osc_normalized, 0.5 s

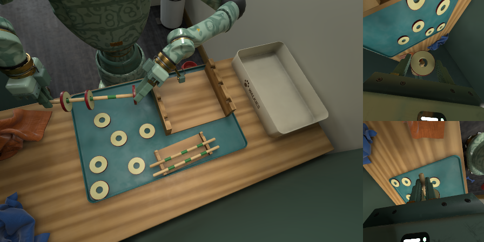R 500 -248 988, 25 -5 -97, -95 17 -25, 10. L 548 21 986, 32 -78 -54, 75 -14 64, 62. Base. Camera 843 -2 1527, -28 22 -93, 34 93 12

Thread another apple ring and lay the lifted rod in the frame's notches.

[0.000, 0.000, 0.000, 0.000, 0.000, 0.000, 0.99, -0.069, -0.374, -0.010, 0.000, 0.000, 0.000, -0.10, 0.000, 0.000, 0.000]
